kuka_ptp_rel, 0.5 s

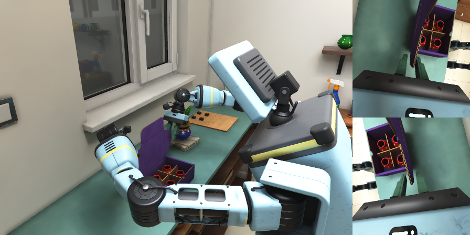R joints 123 34 -84 73 -69 77 -50, 632 -139 158, 2 50 -87, 100 -4 0, 25. L joints 119 31 -77 68 -72 82 -55, 638 142 157, -1 -50 -87, -100 3 0, 21. Torso joints 325. Base. Camera 55 820 752, 45 -80 -40, -87 -49 0

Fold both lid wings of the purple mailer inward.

R: PTP_REL {A1 -0.01, A2 0.21, A3 -0.07, A4 0.52, A5 -0.19, A6 -0.36, A7 0.75}
R: GRIP(0.5)
L: PTP_REL {A1 -0.03, A2 0.26, A3 -0.03, A4 0.56, A5 -0.13, A6 -0.32, A7 0.73}
L: GRIP(0.4)
